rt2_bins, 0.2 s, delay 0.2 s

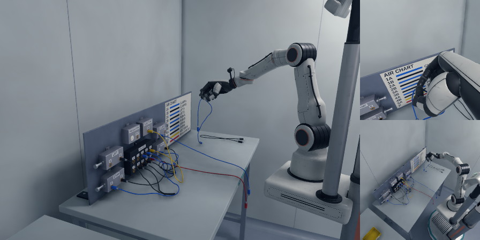R 731 -117 1160, 38 62 -68, 91 -38 16, 0, tips 26 56 155, 27 73 157, 9 63 92, -15 60 82, -31 59 74. Base. Camera -225 1230 1471, 62 -74 -26, -77 -64 1

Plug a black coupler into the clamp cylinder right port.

0 107 134 101 123 134 136 255 128 129 128 128 126 127 128 129 126 128 129 126 127 128 126 128 128 128
